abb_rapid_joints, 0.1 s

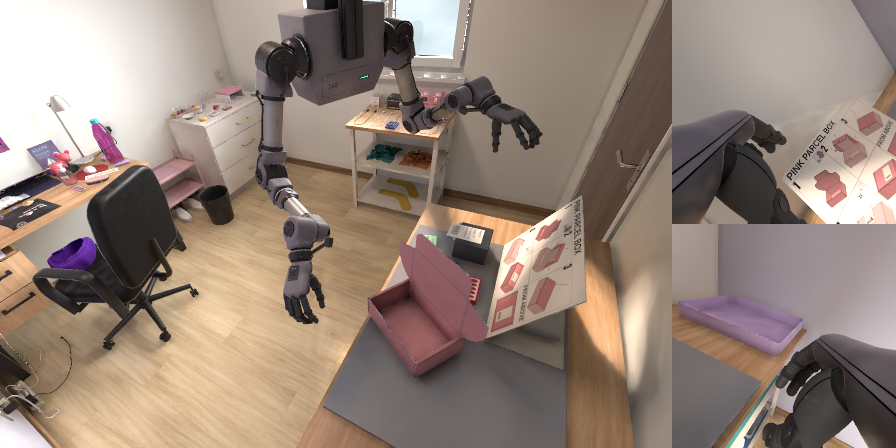R joints -4 16 91 -18 -45 77, 507 -430 159, 42 11 -90, 57 -81 16, 40, tips 15 19 124, 23 74 126, 5 74 125, -13 75 122, -34 75 110. L joints -3 20 133 13 -63 11, 498 305 380, 47 -4 -88, -88 8 -47, 96, tips 15 12 123, 26 -105 124, 5 -106 125, -16 -106 122, -40 -102 103. Torso joints 711. Base. Camera 991 -613 865, -68 38 -63, 54 84 -8
T_ROB_R: MoveAbsJ [-4.0,16.0,91.2,-18.1,-45.2,76.7], vmax, fine, tool0;
T_ROB_R: g_MoveTo 39.7;
T_ROB_R: Set_thumb [14.8,19.4,124.2];
T_ROB_R: Set_index [22.9,73.9,125.7];
T_ROB_R: Set_middle [5.0,74.2,125.2];
T_ROB_R: Set_ring [-13.2,74.6,121.8];
T_ROB_R: Set_little [-33.9,74.9,109.6];
T_ROB_L: MoveAbsJ [-3.4,20.2,133.4,13.3,-63.0,11.1], vmax, fine, tool0;
T_ROB_L: g_MoveTo 96.0;
T_ROB_L: Set_thumb [15.1,12.0,123.1];
T_ROB_L: Set_index [25.9,-105.4,124.4];
T_ROB_L: Set_middle [5.0,-106.2,125.3];
T_ROB_L: Set_ring [-16.1,-106.4,121.7];
T_ROB_L: Set_little [-39.7,-102.1,103.2];
Set_torso [710.6];
Set_base [0.0,0.0,0.0];

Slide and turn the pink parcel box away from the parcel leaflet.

T_ROB_R: MoveAbsJ [-4.1,16.0,91.3,-17.9,-45.1,76.7], vmax, fine, tool0;
T_ROB_R: g_MoveTo 39.8;
T_ROB_R: Set_thumb [14.4,19.6,124.1];
T_ROB_R: Set_index [23.2,74.1,125.8];
T_ROB_R: Set_middle [5.0,75.0,125.3];
T_ROB_R: Set_ring [-13.6,74.4,121.8];
T_ROB_R: Set_little [-34.3,74.6,109.6];
T_ROB_L: MoveAbsJ [-3.2,20.2,133.3,13.1,-63.2,10.9], vmax, fine, tool0;
Set_base [-1.4,-51.7,7.1];
